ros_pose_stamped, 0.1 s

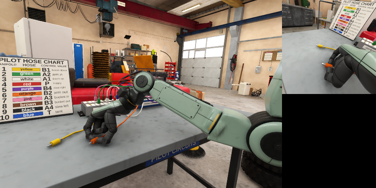R 549 238 847, -10 38 -92, 96 27 0, 0, tips 22 43 127, 26 70 129, 8 54 76, -13 52 68. Camera 133 435 1100, 71 -68 -18, -69 -73 4
pose: {position: {x: 0.5493, y: 0.2376, z: 0.8470}, orientation: {x: -0.592, y: -0.781, z: -0.121, w: 0.158}}
gripper: {position: 0.0000}
thumb: {thumb_x: 0.0220, thumb_y: 0.0429, thumb_z: 0.1271}
index: {index_x: 0.0262, index_y: 0.0701, index_z: 0.1289}
middle: {middle_x: 0.0081, middle_y: 0.0538, middle_z: 0.0757}
ring: {ring_x: -0.0135, ring_y: 0.0522, ring_z: 0.0676}

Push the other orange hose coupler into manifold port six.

pose: {position: {x: 0.5506, y: 0.2371, z: 0.8549}, orientation: {x: -0.592, y: -0.781, z: -0.120, w: 0.159}}
thumb: {thumb_x: 0.0267, thumb_y: 0.0629, thumb_z: 0.1161}
index: {index_x: 0.0280, index_y: 0.0527, index_z: 0.1195}
middle: {middle_x: 0.0081, middle_y: 0.0536, middle_z: 0.0763}
ring: {ring_x: -0.0135, ring_y: 0.0523, ring_z: 0.0676}
